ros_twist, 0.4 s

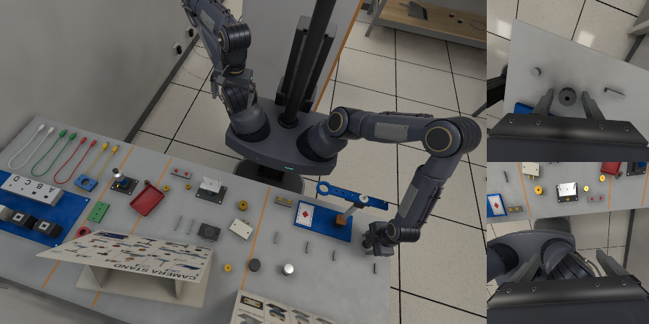R 156 -200 353, 0 0 -100, 0 -100 0, 110. L 358 416 16, -8 -2 -100, 96 27 -9, 55. Base. Camera 778 -17 1002, -52 -10 -85, -29 95 7

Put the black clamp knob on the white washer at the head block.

right_twist: {linear: {x: 0.000, y: 0.000, z: 0.000}, angular: {x: 0.00, y: 0.00, z: 0.00}}
right_gripper: {position: 0.110}
left_twist: {linear: {x: 0.000, y: -0.001, z: -0.001}, angular: {x: 0.00, y: 0.00, z: -0.01}}
left_gripper: {position: 0.001}
cmd_vel: {linear: {x: 0.000, y: 0.000}, angular: {z: 0.000}}
